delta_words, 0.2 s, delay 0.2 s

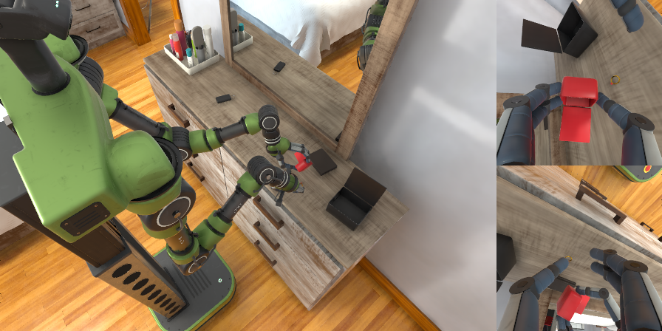R 125 1003 563, 16 94 31, -95 6 31, 32, tips 0 -25 145, 12 24 147, -12 24 147. L 180 984 667, 77 58 -25, -63 75 -18, 45, tips 0 30 145, 12 -32 147, -12 -32 147. Camera 2055, -2 83 56, 100 2 0

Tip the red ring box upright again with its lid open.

R right 52 down 23 away 54 tipnear 15 ccw 27 tipleft 3t500500500i500500500m500500500 L left 42 down 9 away 32 tipaway 25 cw 22 tipright 1 close 15t500487497i500511498m500511498
